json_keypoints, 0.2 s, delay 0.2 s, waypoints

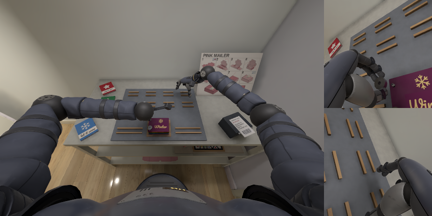R 681 -150 89, 1 2 -100, 71 71 2, 95, tips 16 -9 124, 24 102 126, 7 102 126, -10 40 66, -21 39 59. L 467 80 95, 0 0 -100, -97 -26 0, 19, tips 15 -31 124, 24 -64 125, 6 -65 125, -10 -43 56, -22 -42 51. Base. Head 0 52. Camera 125 0 615, 61 0 -79, 0 -100 0
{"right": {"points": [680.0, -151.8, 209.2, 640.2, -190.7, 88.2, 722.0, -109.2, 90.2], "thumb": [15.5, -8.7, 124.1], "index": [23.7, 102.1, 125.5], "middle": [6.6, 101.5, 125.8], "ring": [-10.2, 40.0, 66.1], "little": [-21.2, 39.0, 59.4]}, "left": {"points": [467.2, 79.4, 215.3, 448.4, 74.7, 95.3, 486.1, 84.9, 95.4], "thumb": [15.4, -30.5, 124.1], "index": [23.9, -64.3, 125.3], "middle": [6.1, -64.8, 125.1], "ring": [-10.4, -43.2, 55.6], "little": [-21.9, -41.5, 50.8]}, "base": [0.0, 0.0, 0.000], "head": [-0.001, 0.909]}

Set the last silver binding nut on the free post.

{"right": {"points": [680.0, -152.1, 209.1, 640.4, -190.8, 88.1, 721.8, -109.6, 90.1], "thumb": [15.6, -8.8, 124.1], "index": [23.7, 102.3, 125.6], "middle": [5.9, 101.3, 125.5], "ring": [-10.2, 40.0, 66.2], "little": [-20.9, 39.0, 59.4]}, "left": {"points": [468.0, 71.9, 212.0, 455.4, 69.1, 92.1, 479.3, 75.3, 91.9], "thumb": [15.4, -40.7, 121.1], "index": [23.4, -60.0, 124.1], "middle": [5.9, -59.0, 123.0], "ring": [-10.2, -42.7, 55.7], "little": [-21.4, -41.5, 50.7]}, "head": [-0.001, 0.907]}
